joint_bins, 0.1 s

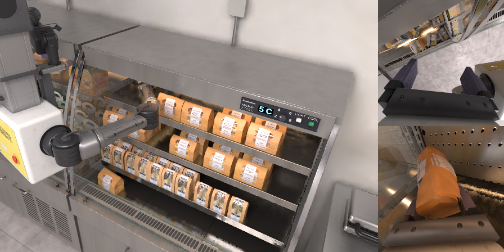R joints 91 9 -93 63 65 -15 -152, 745 102 1308, 66 71 -26, 73 -68 0, 64. L joints 15 125 26 117 -43 99 14, 288 357 1525, 14 -1 -99, -38 -92 -4, 94. Torso joints 501. Base. Camera -369 -1125 2065, 66 52 -54, 65 -76 6

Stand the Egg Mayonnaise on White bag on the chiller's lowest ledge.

128 128 128 128 127 127 129 172 128 128 128 128 128 128 128 255 128 128 128 128
